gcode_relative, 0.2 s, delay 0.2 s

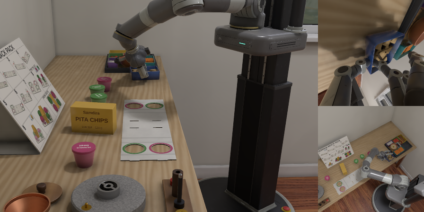R 320 -370 43, -58 -32 -75, -32 -76 57, 0, tips 0 -13 175, 30 107 170, 0 10 178, -30 109 170. Base. Camera 1252 1099 521, -53 -77 -35, -83 56 2

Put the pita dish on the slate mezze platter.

G91 G1 X-0.9 Y0.1 Z7.9
M100 (index) 0.0 -2.0 0.3
